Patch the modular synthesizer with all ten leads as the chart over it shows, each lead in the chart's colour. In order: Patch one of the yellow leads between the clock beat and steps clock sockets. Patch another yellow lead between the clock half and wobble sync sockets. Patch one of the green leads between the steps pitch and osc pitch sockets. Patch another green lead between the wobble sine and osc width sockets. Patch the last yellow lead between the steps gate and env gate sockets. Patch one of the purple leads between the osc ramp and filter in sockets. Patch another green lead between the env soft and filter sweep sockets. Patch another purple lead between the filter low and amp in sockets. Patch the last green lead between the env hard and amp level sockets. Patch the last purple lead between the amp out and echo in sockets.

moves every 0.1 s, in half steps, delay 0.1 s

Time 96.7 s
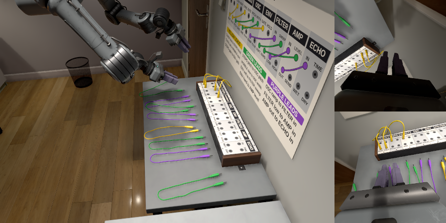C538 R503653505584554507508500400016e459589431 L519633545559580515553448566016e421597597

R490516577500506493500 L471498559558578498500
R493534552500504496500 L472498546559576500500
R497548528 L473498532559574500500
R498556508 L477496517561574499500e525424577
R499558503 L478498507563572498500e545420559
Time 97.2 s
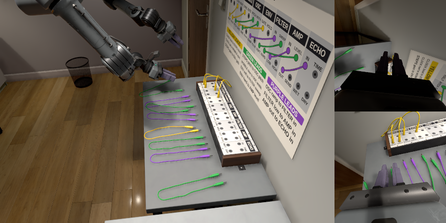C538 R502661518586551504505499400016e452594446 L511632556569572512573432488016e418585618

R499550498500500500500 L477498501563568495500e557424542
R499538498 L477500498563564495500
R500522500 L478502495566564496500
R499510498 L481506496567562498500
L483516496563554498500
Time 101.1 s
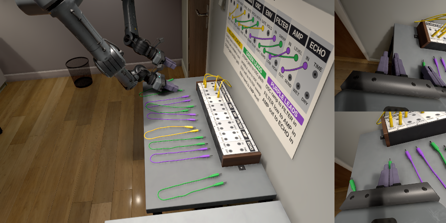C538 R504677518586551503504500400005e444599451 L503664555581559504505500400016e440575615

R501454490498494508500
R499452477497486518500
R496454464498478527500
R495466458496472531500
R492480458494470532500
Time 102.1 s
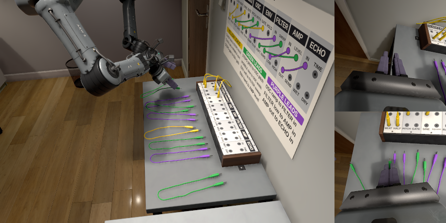C538 R502663503555580522537499407005e446591409 L502663553581557513516500401016e442579608

L470510464502458496500e551524363
R500500500 L471514466502458496500e566490361
L478516469505454492500e539496378
L480520472505458492500e497518414
L482526479502472496500e474528455
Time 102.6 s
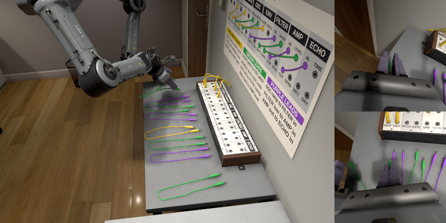C538 R502664502553582522539500408005e445591408 L494667543571551549557500418016e452586571

L490524492502486499500e473524484
L497516499e482514497
L500510500e492506503
L500504500500500500500e498502504
hold
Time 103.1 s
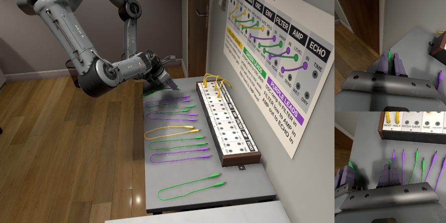C538 R502664502553582522539500408005e445591408 L492671541566550556565500424016e448590569

hold
hold
L502502499
L506504501500504500500
L509510504500506500500
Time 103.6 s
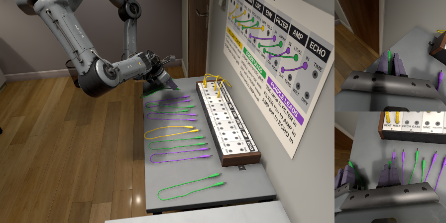C538 R502664502553582522539500408005e445591408 L492672541566550556565500424016e448590569

L510518505500508500500
L509522504500506500500
L506522501500504500500
L503516501
L500510500
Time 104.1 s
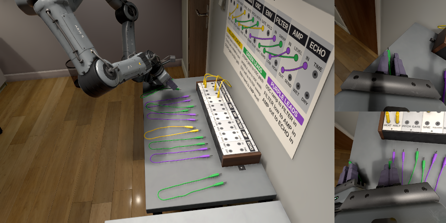C538 R502664502553582522539500408005e445591408 L494677542569550553561500420016e443593571

hold
L500502500
L500502500500500500484
hold
hold
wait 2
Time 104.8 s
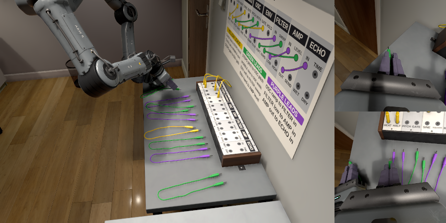C538 R502664502553582522539500408005e445591408 L495678542569550553561500420006e442594571

hold
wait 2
R500496500 L500494500498502501500
R500490500 L502482499498504501500
R502476499501500497500 L504458500498514504500
R502462496503502493500 L503436498497526507500
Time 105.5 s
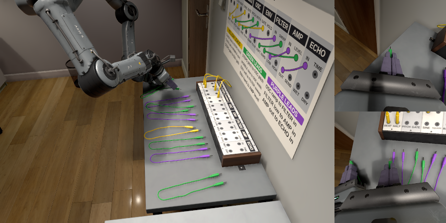C538 R502663502553582522539500408005e445591408 L495676542570550551559500419005e444592572

R504454495504502491500 L504422502495540510500
R505452492504502491500 L501416502494550516500
R505452492505504490500 L499416503495556518500
R504452491506504487500 L499418498496556517500
R502460492504504488500 L500430496498554515500
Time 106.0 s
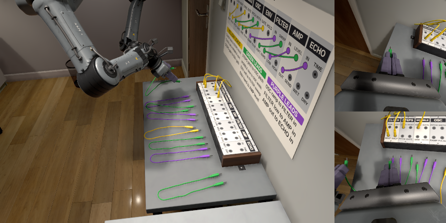C538 R503650501560576524537500407005e447586403 L495655542577561519524501403005e457572596

R503470493504504491500 L498446494497550514500
R504484495503502493500 L497470499499536510500
R502496496501500494500 L498490501499520506500
hold
hold
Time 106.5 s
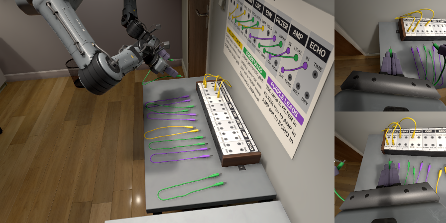C538 R503644499567570525535500406005e450582400 L494643541571570490486500401005e443562623

hold
R500500500
hold
B500499500
B501491500
B503477500
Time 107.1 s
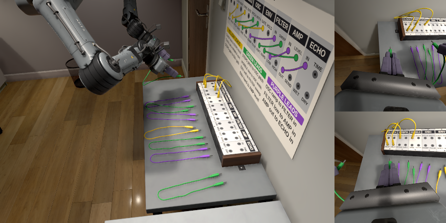C538 R503644498567570525535500406005e451582399 L495643541571570490486500401005e443562622

B504463500
B505452501
L500500496 B506446501
B506446501
B505452500
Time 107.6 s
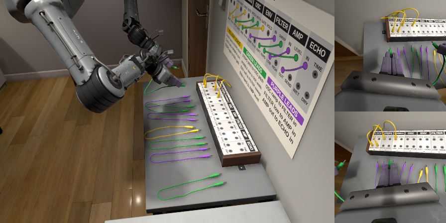C538 R508644475567570525535500406005e455582379 L499643517571570490486500401005e447562603

B504462500
B503476500
hold
hold
hold
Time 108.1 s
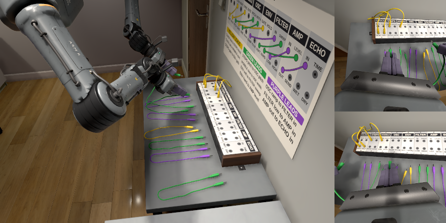C538 R511644460567570525535500406005e458582362 L502643503571570490487500401005e451562585

L500500500500502500500
hold
hold
hold
R500496500 L499496503
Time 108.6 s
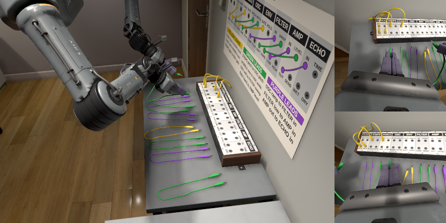C538 R511644461567570525535500406005e458582362 L502643504571570490486500401005e450562586

R500492500 L500490507
R501486502503500501500 L499478513500496500500
R503480501507502503500 L500468519499492503500
R506478501512504507500 L500462526496486505500
R509480504518506510500 L502462532489478505500
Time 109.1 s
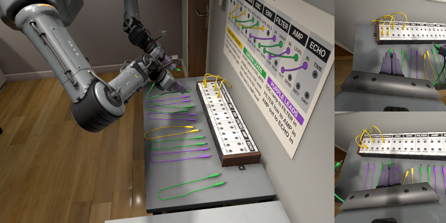C538 R511640461566570527534504406005e458582361 L502638507570571492490499400005e448559589

R512488504525510513500 L507464533482466505500
R515494505529514519500 L512468537475456506500
R519498504532520525500 L519478540469450503500
R525500506533528526500 L524490542462446500500
R529502505534536528500 L532496539458444498500
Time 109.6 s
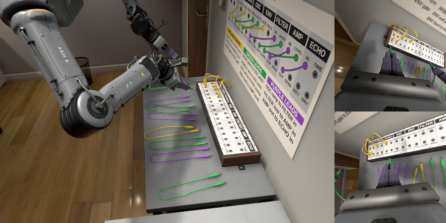C538 R516638463558573537517533407005e450586359 L505630517568573503529477407005e436560595

R533502503533540529500 L537498540457444496500
R533500503531544530500 L542500540457446496500
R535500504531548530500 L544500539456450497500
R535502504530550528500 L544498536455452496500
R535502504529550527500 L546498532456452495500
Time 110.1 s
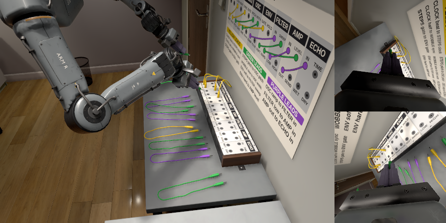C538 R526638464552577537462559429005e446595372 L517630529567573507568442455005e426569594

R535500504529550527500 L548500527456452495500
R534500502528552529500e486528571 L547500522456452495500
R534500502527552528500e488526574 L546498516457454496500
R535502504526556526500 L547498510457454496500
R537500502528562525500 L548500505456452495500
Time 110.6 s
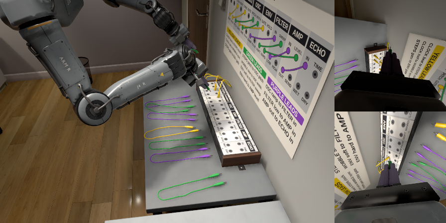C538 R536638465549581532421557476005e443602391 L530630535567574507572433515005e426578588

R537498502528568525500 L548500505456452495500
R536500501527576523500 L548500505458454494500
R539500501527584521500 L548498505459454495500
R535500504530592517500 L548498505457452496500e516530454
R531500508530600514500 L545500504456452495500
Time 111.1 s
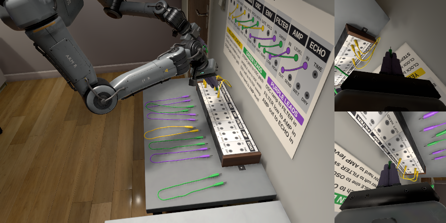C538 R545639465549585520419537545005e444603403 L542630536567573507552446566005e428586578

R526500512529604512500 L544500505457454496500
R524500511529604508500 L538500504457454499500
R519502511525596503500 L533500503460456504500
R515508512522588500500 L525502503465458508500
R509518511516574499500 L518502503471464511500
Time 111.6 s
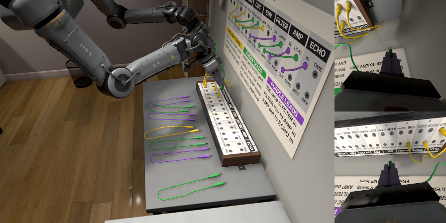C538 R552640468550587495492510599005e456597412 L553630537564577506515479597005e433594562

R504526510511558498500 L514502503477470512500
R499534506506540498500 L507502500484478515500
R499540503502524499500 L502502499491488515500
R500542500500514500500 L500502500496494512500
R500542500 L498502501496498509500
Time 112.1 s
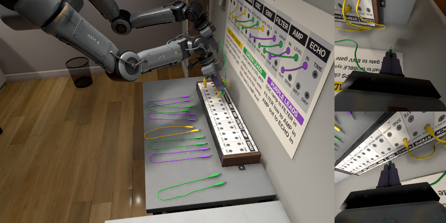C538 R552649470545587480534504594005e461591425 L556631537552585506495497600005e440596548

R498538501500502500500 L499500498499500506500
R498530501 L499500498
R500520500
R500512500
R500506500
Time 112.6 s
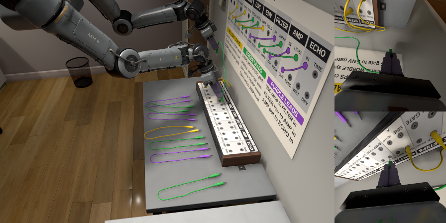C538 R552657470545587479536503593005e460590429 L555631537549587505494497600005e442596545

hold
hold
R500500500502500499500
hold
hold
hold
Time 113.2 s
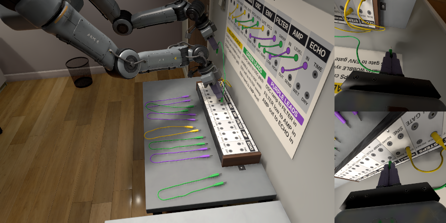C538 R552657470545587480536503593005e460590429 L555631537549587505494497600005e442596545

R502500499498498501500
R502504499
R502508499
R500508500501500502500
R500508500
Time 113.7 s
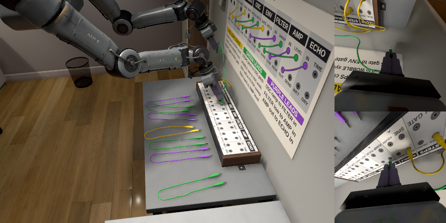C538 R553659470545587480535503593005e460590430 L555631537549587505494497600005e442596545

R500508500
hold
hold
R500508500
R499512498
R496516498
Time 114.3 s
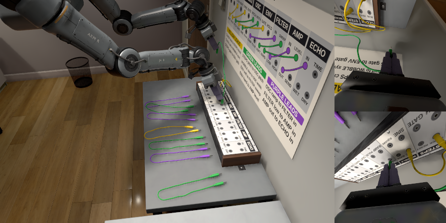C538 R553660470545587480536503593005e460589430 L555631537549587505494497600005e442596545

R491522494
R487528491
R484532486
R481532486
R480534484
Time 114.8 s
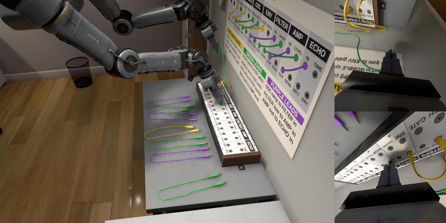C538 R552662470547586481535502594005e459590430 L556630537549587505494497600005e442596545

hold
R481532486
R485524488
R490516492
R495506496
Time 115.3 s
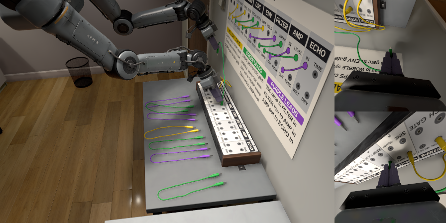C538 R552662470547586481535502594005e459591430 L556631538549587505494497600005e442596545

R500498500
hold
R502496499
hold
hold
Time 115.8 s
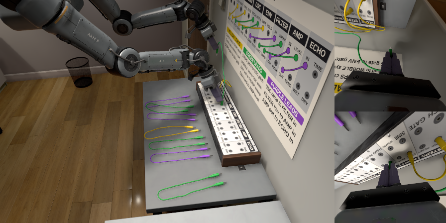C538 R552662470544588480535503594005e460589431 L555631537549587505494497600005e442596545

R502500499499500498511
R502502499
hold
R500502500
R498498501
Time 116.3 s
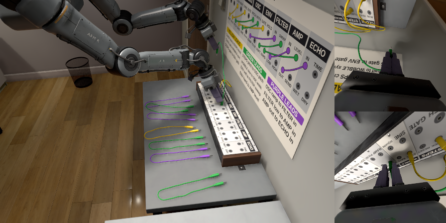C538 R553662470545587480535503593016e460589431 L555631537549587505494497600005e442596545

R495490503
R487474506
R478458510
R473450510
R474448507498498501500 L501500497498498501500
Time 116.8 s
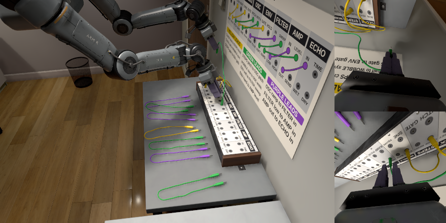C538 R549655471545587480535503594016e459591429 L555631537549587505494497600005e442596545

R484454494494492502500 L503500486498494501500
R493462474489482502500 L505500471500488500500
R493474445482462505500 L504500447500478500500
R491486423472444508500 L507500425500470500500
R486492407462428508500 L507500408500464500500
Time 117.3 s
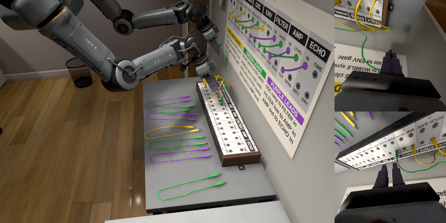C538 R545644464547586481513515598016e459594415 L556631529548587511481498598005e444595544

R484496404457416506500 L507500403497460499500
R478500405451410505500 L498500404497460499500
R473500413449408502500 L489502412498464501500
R469498425448408500500 L469500432500472500500
R467498438445410499500 L447502451500482500500
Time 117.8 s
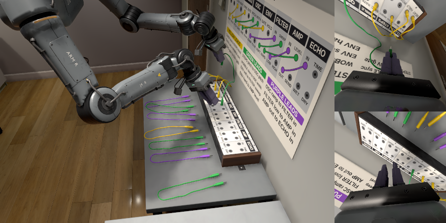C538 R538643436559580487436556552016e447595375 L554630502541587527446499584005e455589535

R465498456444412498500 L438514473498492501500
R465498470443412496500 L439526487
R464498485442414492500 L454544494500500500500
R462500496441416490500 L470562498
R462500503439420489500 L486570500
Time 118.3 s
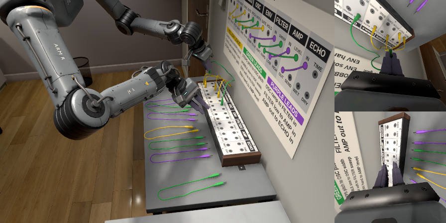C538 R529642429569572498432564464016e451581354 L541638498540587528443499582005e449593539

R460500509438420488500 L496572500
R461508517437422483500 L500566500500500500500
R461518525437426483500 L500552500
R467530530440434484500 L501532502
R474538533448444486500 L500516500
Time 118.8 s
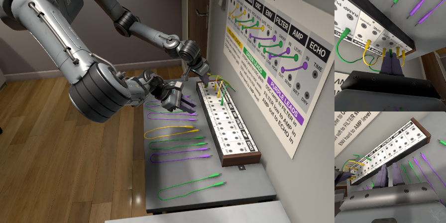C538 R518645435576564512497522403016e468565353 L540656498540587529443499582005e447595537

R482538531460458490500
R486534526474474493500
R493522519488488496500
R496512512494496499500
hold
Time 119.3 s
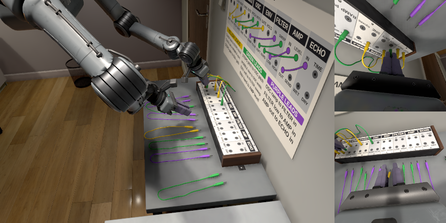C538 R515653441577562516520500402016e473568362 L540657498540587528443499582005e447595537

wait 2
L500502500
hold
L498504501
L498508501
L500512500
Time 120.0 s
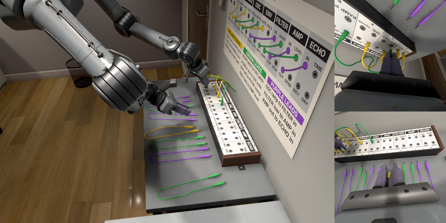C538 R515653441577562516520500402016e473568362 L540657498540587528443499582005e447595537

L500510500
L500506500
L500506500
hold
R498500501
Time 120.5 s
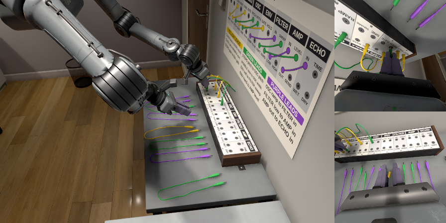C538 R515653441577562516520500402016e473568362 L540659498540587529443499582005e447595536

hold
hold
L498508501
L498512501
L497518502
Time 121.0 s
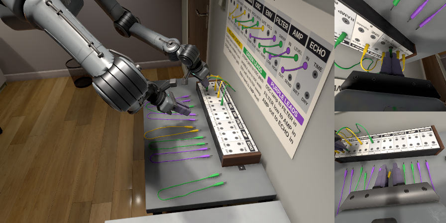C538 R515653441577562516520500402016e473569363 L540659498540587529443499582005e447595536

L493522504
L489528505e497502507
L484534508
L483532511
L481534512
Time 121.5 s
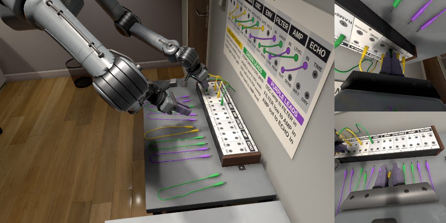C538 R515653441577562516520500402016e473569363 L539662498542586528443501582005e447595538

hold
R496502500 L483532511
L487526509
L492516505
L495508503
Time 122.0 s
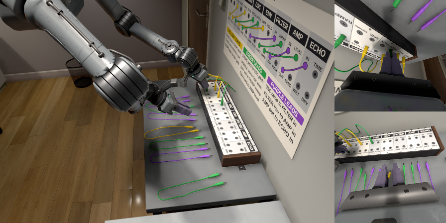C538 R515653441577562516520500402016e473569363 L539662498542586528443501582005e447595538

L501500502
L501498502
hold
hold
L501500502500500500511
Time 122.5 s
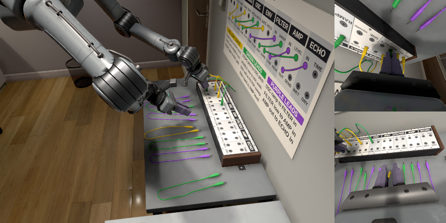C538 R515653441577562516520500402016e473569363 L539662498539587528443499582005e447595536

L501502502
hold
L501504502
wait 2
L498496497
L495492496
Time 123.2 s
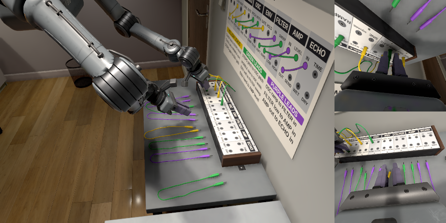C538 R515653441577562516520500402016e473569363 L540662498539587528443499582016e447595536

L491482494
L487472491
L485466488
L484464489
L484460489
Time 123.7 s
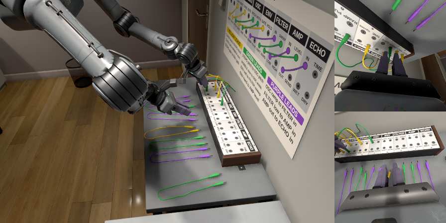C538 R515653441577562516520500402016e473569363 L537656496540587528443500582016e446595538

L485460491503502501500
L491466496504508502500
L495472503507518503500
L494478509511532502500
L492484514515548505500
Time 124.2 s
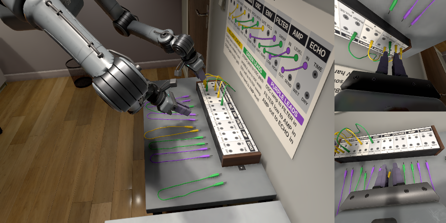C538 R515653441577562516520500402016e473569363 L534646494541587528449497586016e445595541

L494490520523564507500
L492496521528580506500
L491498523533592503500
L485498521535598499500e489470583
L485498517537602495500
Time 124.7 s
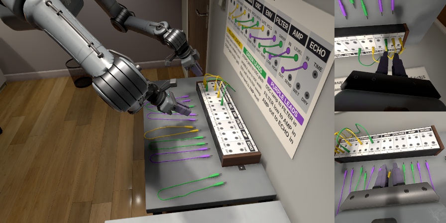C538 R515653441577562516520500402016e473569362 L531643499552584516513473595016e440594555

L485498510538602492500
L484498505538600490500
L481500500538596485500
L482500497538588481500
L482498495538580478500
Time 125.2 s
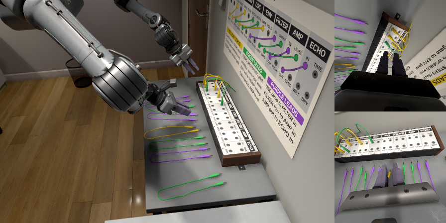C538 R515653441577562516520500402016e473569363 L526643502563576487577440522016e444573582

L483496492537572476500
L484498494538564474500
L482498495538556471500
L483498496538550471500
L483498496540544470500
